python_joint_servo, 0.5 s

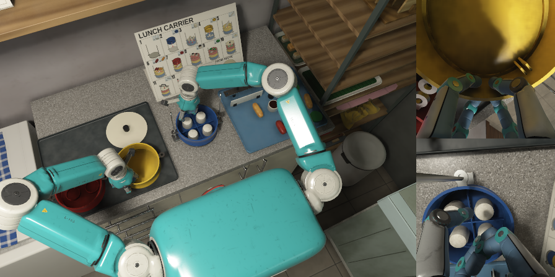R joints 110 29 -104 75 121 -64 106, 513 -35 104, 3 10 -99, 68 -74 -6, 53, tips 0 -31 123, -17 0 78, 0 35 126, 11 0 102. L joints 114 69 -125 130 -84 51 -18, 347 263 46, 0 -1 -100, 2 -100 1, 16, tips 0 15 123, 16 0 123, 0 -15 123, -14 0 123. Torso joints 468. Base. Camera -93 126 1156, 40 -17 -90, -38 -93 0
right.servo_j([1.914, 0.504, -1.817, 1.310, 2.112, -1.125, 1.843])
right.gripper.move(0.053)
right.move_thumb(0.000, -0.031, 0.123)
right.move_index(-0.017, 0.000, 0.078)
right.move_middle(0.000, 0.035, 0.126)
right.move_ring(0.011, 0.000, 0.102)
left.servo_j([1.989, 1.206, -2.181, 2.273, -1.461, 0.895, -0.311])
left.gripper.move(0.016)
left.move_thumb(0.000, 0.015, 0.123)
left.move_index(0.016, 0.000, 0.123)
left.move_middle(0.000, -0.015, 0.123)
left.move_ring(-0.014, 0.000, 0.123)
torso.move(0.468)
base.move(0.000, 0.000, 0.000)

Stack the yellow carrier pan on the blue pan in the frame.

right.servo_j([2.054, 0.653, -1.778, 1.297, 2.217, -1.331, 1.730])
right.gripper.move(0.051)
right.move_index(-0.017, 0.000, 0.079)
right.move_middle(0.000, 0.034, 0.124)
right.move_ring(0.014, 0.000, 0.098)
left.servo_j([1.988, 1.205, -2.182, 2.273, -1.462, 0.894, -0.310])
left.gripper.move(0.000)
left.move_thumb(0.000, 0.013, 0.123)
left.move_index(0.010, 0.000, 0.124)
left.move_middle(0.000, -0.005, 0.123)
left.move_ring(-0.009, 0.000, 0.124)
